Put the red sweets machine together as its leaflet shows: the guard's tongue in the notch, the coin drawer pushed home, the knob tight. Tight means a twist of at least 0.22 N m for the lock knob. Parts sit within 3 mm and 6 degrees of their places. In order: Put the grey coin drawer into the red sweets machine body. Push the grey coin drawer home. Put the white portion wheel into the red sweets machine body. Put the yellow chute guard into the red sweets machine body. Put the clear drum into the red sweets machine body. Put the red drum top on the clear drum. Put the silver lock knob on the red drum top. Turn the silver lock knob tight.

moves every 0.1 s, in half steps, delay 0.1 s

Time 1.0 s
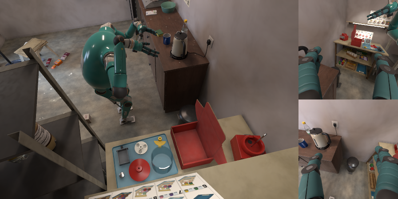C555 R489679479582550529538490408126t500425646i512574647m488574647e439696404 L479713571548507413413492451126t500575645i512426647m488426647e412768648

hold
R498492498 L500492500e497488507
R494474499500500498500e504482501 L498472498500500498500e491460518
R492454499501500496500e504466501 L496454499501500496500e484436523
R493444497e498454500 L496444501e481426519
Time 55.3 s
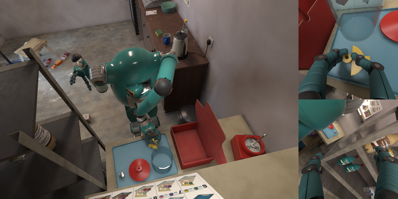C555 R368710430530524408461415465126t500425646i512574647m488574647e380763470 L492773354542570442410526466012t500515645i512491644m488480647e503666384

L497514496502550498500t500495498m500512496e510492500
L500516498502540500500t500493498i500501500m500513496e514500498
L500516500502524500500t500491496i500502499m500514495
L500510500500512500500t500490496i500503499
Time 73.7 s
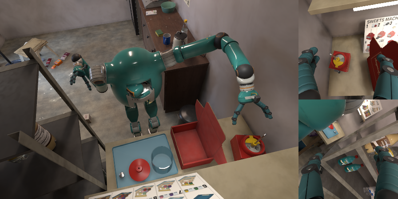C555 R368710430530524407460415465126t500425646i512574647m488574647e380763470 L606685345518570431402515489126t500581641i512419641m488419642e591654459

L399458478494496503500t500504498i500497499
L395472477494496503500
L393482477496496503500e478466465
L391496480496496501500e473462462
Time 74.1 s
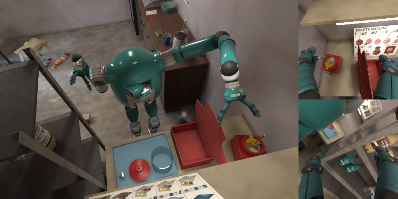C555 R368710430530524408461415465126t500425646i512574647m488574647e380763470 L588677341519568429402513486126t500584640i512417641m488417641e588649454

L391508480496496501500e473466462
L391522482496496503500e472472454
L394534483496496503500e469476448
L396540485494496503500e467478447
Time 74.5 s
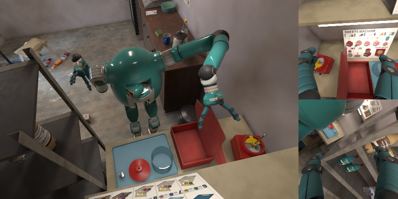C555 R368710430530524408461415465126t500425646i512574647m488574647e380763470 L561677336522566428402512481126t500585639i512416641m488416641e582641445

L401548488e462480442
L403554490496498503500e462484442
L407564489497498505500e456492432
L411572491497498505500e458502428
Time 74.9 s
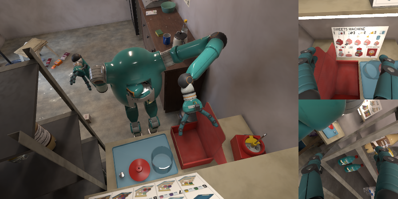C555 R368710430530524407460415465126t500425646i512574647m488574647e380763470 L543685333523564427403510479126t500585639i512416641m488416641e574637432

L414570494495498505500e454504431
L420580495495498507500e451514427
L426586494497496507500
L428584496495496507500
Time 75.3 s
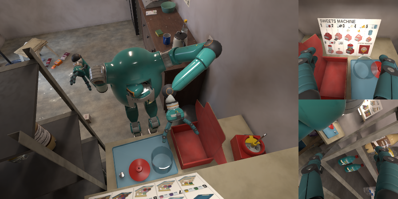C555 R368710430530524408461415465126t500425646i512574647m488574647e380763471 L522704331522563425403506476126t500585639i512416641m488416641e564638416

L432586495495498505500
L440594496497498505500e446548432
L446594495497498505500
L456586493
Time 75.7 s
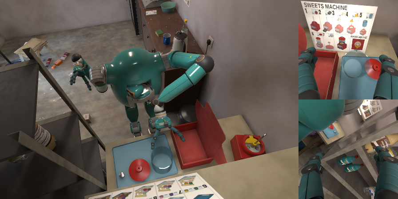C555 R368710430530524408461415465126t500425646i512574647m488574647e380763471 L507722330522561424404502474126t500585639i512416641m488416641e553647400

L469582495
L479552495
L487532496
L495516497
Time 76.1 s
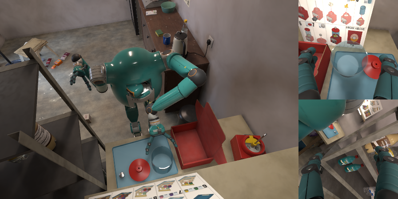C555 R368710430530524408461415465126t500425646i512574647m488574647e380763470 L500737329521561423404500473126t500585639i512416641m488416641e545659391

hold
hold
hold
L501512496
L501526492e492514491
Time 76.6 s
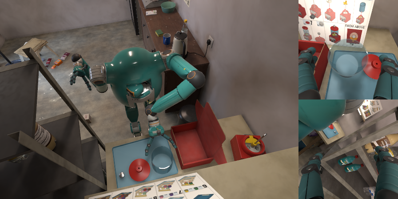C555 R368710430530524408461415465126t500425646i512574647m488574647e380763470 L499740328521560423404500473126t500585639i512416641m488416641e545660390

L501544484498498500500e487528486
L502552477
L503546481
L504534487
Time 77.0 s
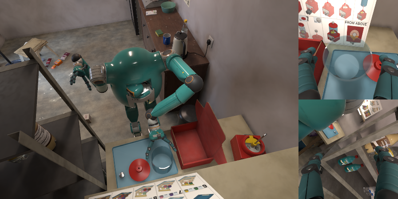C555 R368710430530524408460415465126t500425646i512574647m488574647e380763470 L499749325522560423404500473126t500585639i512416641m488416641e542666387

L503514493
L502506498
L500500500
hold
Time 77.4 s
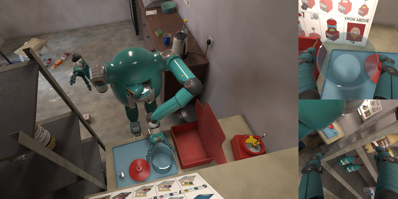C555 R368710430530524408461415465126t500425646i512574647m488574647e380763470 L500753323522560423404500473126t500585639i512416641m488416641e542670386

Lt500494504i500505503m500505503
Lt500487506i500513506m500512506
L498498498502502502500t500487505i500513505m500512505
Lt500490503i500511503m500511503
L500498498500500500500t500507497i500504502m500504502
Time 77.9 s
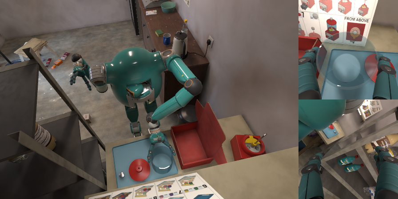C555 R368710430530524408461415465126t500425646i512574647m488574647e380763470 L500753323521560423404500473126t500575644i512425645m488425645e542670386

L500500500t500497502i500512505m500510504
Lt500481506i500521506m500519506
Lt500467508i500526506m500525505
Li500525505
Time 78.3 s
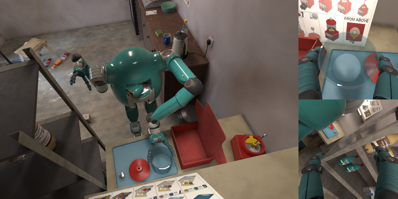C555 R368710430530524408461415465126t500425646i512574647m488574647e380763470 L500753323521560423404500473126t500578643i512429647m488430647e542670386

L502500500t500465507i500530503m500529503
L502492500t500466507
L502480500t500467507
L501456496
L505436495500498500500e507452515
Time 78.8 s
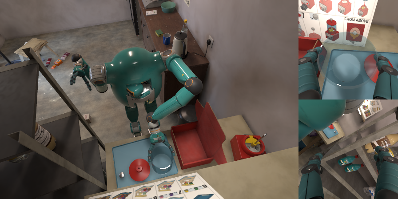C555 R368710430530524408461415465126t500425646i512574647m488574647e380763470 L500752323521561423404500473126t500574645i512429646m488430647e543668387

L511412494500496500500e510436525
L517400493500496500500e518432534
L525390494500494500500e523430541
L532394497500494500500e523436543
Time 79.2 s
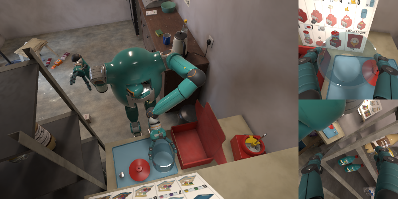C555 R368710430530524407460415465126t500425646i512574647m488574647e380763470 L502734322523560424404500471126t500574645i512429646m488430646e546656392

L538394498500494500500
L542392499500494500500
L547396500500494500500
L549398502500494498500e527456552
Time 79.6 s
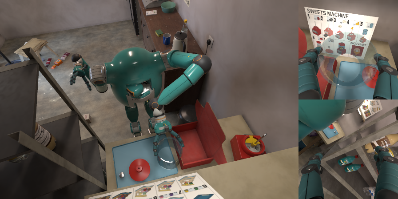C555 R368710430530524408461415465126t500425646i512574647m488574647e380763470 L510711321526561425406500467126t500574645i512429646m488430646e552644402

L552398506500492498500e527458554
L556400507500492500500e529466554
L562408508500492500500e530478548
L564400509498492498500e529476552
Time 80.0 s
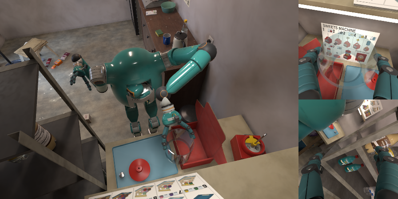C555 R368710430530524408461415465126t500425646i512574647m488574647e380763471 L520692322530561426407500463126t500574645i512429646m488430646e558636413

Re499500496 L569416511500492500500e528484548
L573420512498492500500e530490548
L579424513498492500500e530496544
L584422516498492500500e528496546
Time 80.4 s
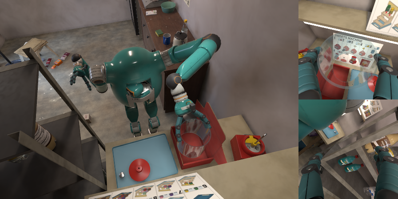C555 R368710430530524408461415465126t500425646i512574647m488574647e380763470 L536671324534560428410500457126t500574645i512429646m488430646e565632424

L590432517500492500500
L594442519500492498500
L600456518500492498500
L605468519500492500500
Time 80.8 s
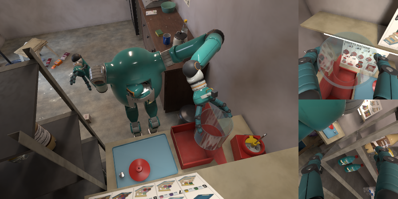C555 R368710430530524408461415465126t500425646i512574647m488574647e380763470 L556656328538560430412500452126t500574645i512429646m488430646e571632433

L607484519500492500500
L609496518500494500500e530520534
L608510516500494500500e528520534
L606520517500492500500
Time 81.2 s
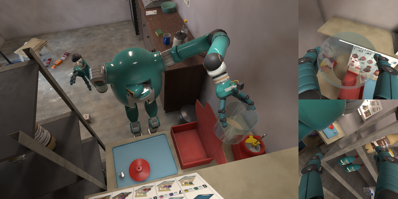C555 R368710430530524408461415465126t500425646i512574647m488574647e380763470 L579652332541560432415500448126t500574645i512429646m488430646e578637440

L604532515500492498500
L603542511500494498500
L601548511500494500500
L599552512
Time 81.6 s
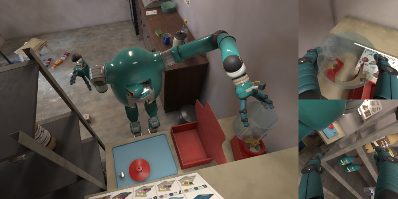C555 R368710430530524408461415465126t500425646i512574647m488574647e380763470 L601659335545560434417500444126t500574645i512429646m488430646e584643446

L595554512500496500500
L593556511
L583560508e512522512
L568564509500498498500
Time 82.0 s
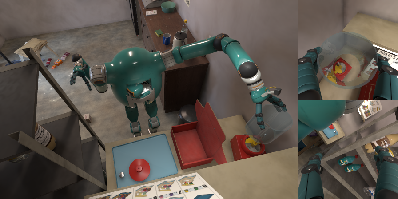C555 R368710430530524408461415465126t500425646i512574647m488574647e380763470 L620669338546561435419500442126t500574645i512429646m488430646e588650449

L546566507
L527572504
L512578502
L504580499
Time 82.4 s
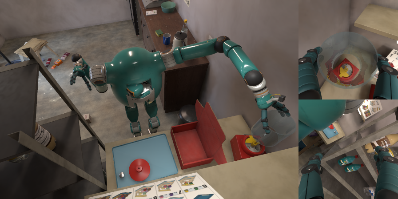C555 R368710430530524408461415465126t500425646i512574647m488574647e380763470 L633684339547560436419500441126t500574645i512429646m488430646e591655450

L498582500
L498580500e504514497
L500572500e503510493
L498558498e503510491
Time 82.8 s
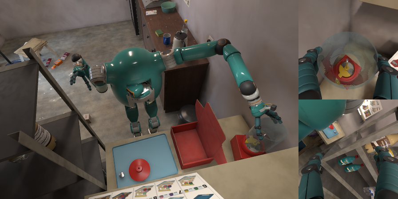C555 R368710430530524408461415465126t500425646i512574647m488574647e380763470 L634704340548560436419500441126t500574645i512429646m488430646e592659450

L498542500e501508494
L498528500
L498510500
hold
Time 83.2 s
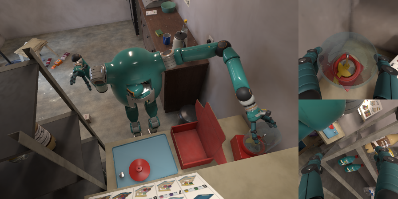C555 R368710430530524408461415465126t500425646i512574647m488574647e380763470 L634713340547560436419500441126t500574645i512429646m488430646e593660449

hold
L500502502
L501506504498502500500
L501512506496502501500
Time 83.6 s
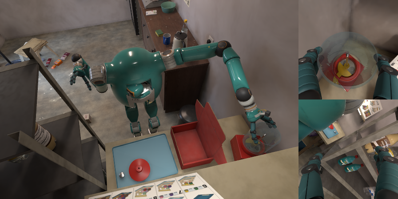C555 R368710430530524408461415465126t500425646i512574647m488574647e380763470 L634714340547560436419500441126t500574645i512429646m488430646e593661449

L501518506496500499500
L501522504
L500526502498500500500
L500530500
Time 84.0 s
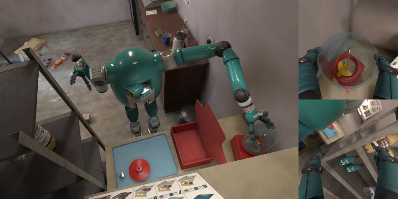C555 R368710430530524408461415465126t500425646i512574647m488574647e380763470 L634719341547558434419499441126t500574645i512429646m488430646e593662450

L500532500
L500526500
L498522500
L498514500
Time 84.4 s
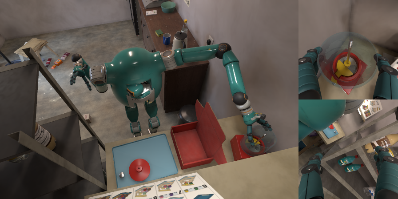C555 R368710430530524408461415465126t500425646i512574647m488574647e380763470 L634725341547558434419499441126t500574645i512429646m488430646e594664449

L498508500
hold
L500504502
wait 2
L500502502t500483505i500515503m500514503
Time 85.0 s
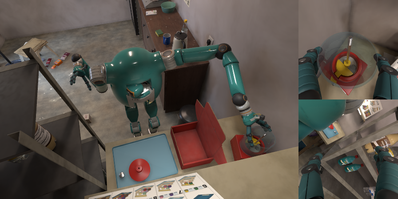C555 R368710430530524408461415465126t500425646i512574647m488574647e380763470 L634726341547558434419499441126t500574645i512429646m488430646e594665448

L500498502t500499500i500500501m500500501
L497494509t500502500i500499500m500499500
L492486515t500503500i500498501m500498501
L484472525t500504499i500498500m500497500
L477462532t500507496i500492496m500492496
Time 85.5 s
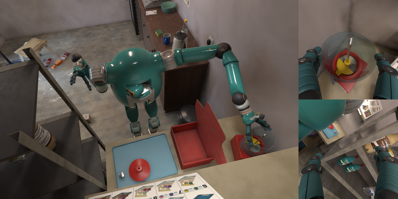C555 R368710430530524408461415465126t500425646i512574647m488574647e380763470 L633725342547558434419499441126t500576644i512427646m488428646e594664450

L476456537t500508495i500490494m500490494
L476458537i500492495
L482468527i500495498
L489480516m500498499
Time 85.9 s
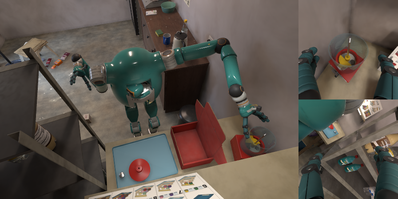C555 R368710430530524408461415465126t500425646i512574647m488574647e380763470 L628716349547558434419499441126t500584640i512418641m488418642e594663460

L495490507
hold
L500500500i500501500
hold
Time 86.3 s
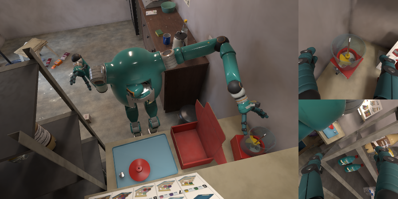C555 R368710430530524408461415465126t500425646i512574647m488574647e380763470 L627713352547558434419499441126t500585639i512416641m488416641e594663463

L498500498t500496503i500506504m500504503
L493492497t500489506i500512506m500512506
L485480496t500489506i500512506m500512506
L470462493500502498500t500490504i500513503m500512504
L455448487502504498500t500493502i500511501m500510502
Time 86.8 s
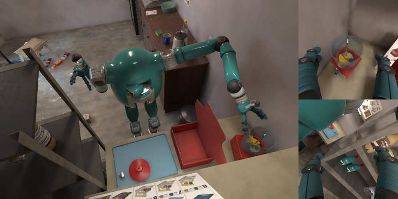C555 R368710430530524408461415465126t500425646i512574647m488574647e380763470 L624711351547558434419499442126t500575645i512427646m488426646e594663463

L442434483502506498500t500495500i500511500m500512500e492478491
L432426481502508498500t500496500i500511500m500511500
L425422478502508498500t500493499i500511499m500510499
L421430475504508497500t500490500i500511500m500511500
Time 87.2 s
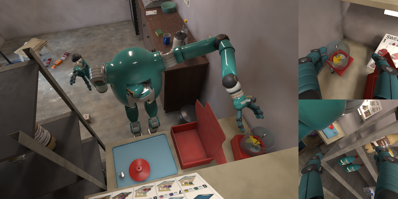C555 R368710430530524408460415465126t500425646i512574647m488574647e380763470 L613698348545558432416501445113t500569646i512440647m488439647e593659462

L416436473502508498500t500490500i500511500m500511500
L411442474502510498500t500491500i500512500m500512500
L406454473502510498500t500492500i500512500m500512500e481468459
L402464472502508498500t500491500i500511500m500512500e476464453
